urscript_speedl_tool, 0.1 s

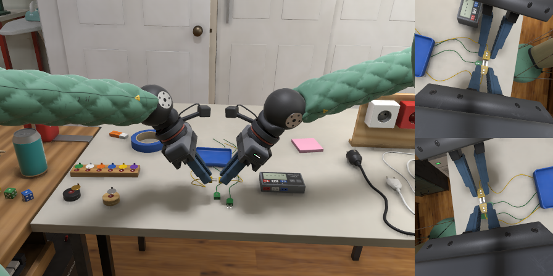R 51 444 674, -56 83 1, 2 0 100, 15. L 3 444 676, 56 83 -1, -3 0 -100, 15. Camera 516, 1 46 89, 100 -2 0

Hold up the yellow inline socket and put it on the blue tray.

speedl(in_tool([0.000, 0.000, 0.000, 0.00, 0.00, 0.00]), a=5) # right
rq_move(254) # right
speedl(in_tool([0.004, -0.002, 0.011, 0.00, 0.00, 0.00]), a=5) # left
rq_move(255) # left
